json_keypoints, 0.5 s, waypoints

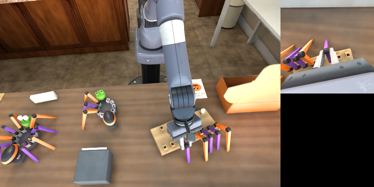R 681 72 78, 35 13 -93, 33 -94 0, 21. Base. Camera 876 -65 687, -59 -3 -80, 4 100 -7
{"arm": {"points": [639.3, 57.1, 189.5, 674.2, 91.4, 78.0, 687.8, 53.0, 77.9]}, "base": [0.0, 0.0, 0.000]}

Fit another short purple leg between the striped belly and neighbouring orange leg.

{"arm": {"points": [639.1, 57.2, 192.8, 677.3, 81.7, 81.3, 684.0, 62.9, 81.2]}}
